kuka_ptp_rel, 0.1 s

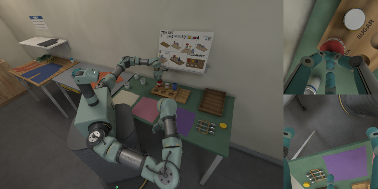R joints 97 43 -75 119 -124 132 120, 410 -190 197, 0 0 -100, 0 100 0, 142, tips 0 -82 147, 71 41 147, -71 41 147. L joints 103 58 -107 83 -126 97 -76, 563 474 109, 17 19 -97, 32 -94 -12, 0, tips 0 5 146, 6 -3 147, -4 -4 147. Torso joints 272. Base. Camera 271 -587 892, 6 75 -66, 97 -19 -13

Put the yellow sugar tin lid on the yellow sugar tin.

L: PTP_REL {A1 0.18, A2 0.26, A3 0.03, A4 1.18, A5 0.04, A6 0.49, A7 0.57}
L: GRIP(49.1)
